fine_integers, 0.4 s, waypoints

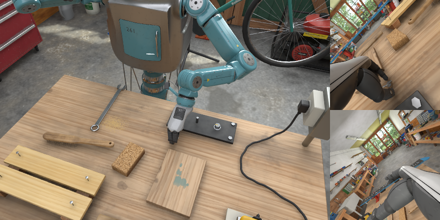R 449 -11 1339, 33 93 -14, 93 -35 -10, 96, tips 15 -12 123, 21 106 124, 4 106 125. L 540 301 876, 0 0 -100, -100 0 0, 15, tips 15 -26 124, 15 -67 125, 6 -44 74. Camera 1059 448 1609, -64 -23 -74, -34 94 0
44874,-1075,133934,-16085,-10114,-13031,9600,1502,-1200,12308,2122,10561,12426,404,10631,12533,54017,30105,87647,-22152,22259,-51,1505,1466,-2558,12396,1538,-6745,12519,629,-4382,7410

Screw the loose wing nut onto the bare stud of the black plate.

44809,-1095,133914,-16078,-10105,-13062,9600,1500,-1198,12309,2123,10560,12426,403,10630,12534,54026,30103,87265,-22045,22353,-47,1532,1566,-2659,12396,1501,-6793,12532,624,-4377,7414
